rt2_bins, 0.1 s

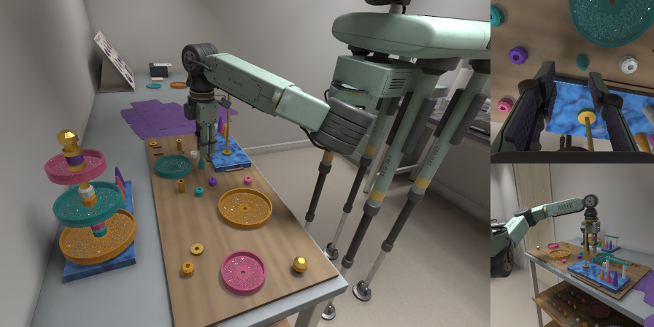R 689 -38 92, -1 0 -100, 20 -98 0, 38. Base. Camera 836 596 450, -35 -77 -53, -93 37 7

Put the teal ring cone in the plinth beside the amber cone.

0 129 126 126 128 128 128 175 128 128 128
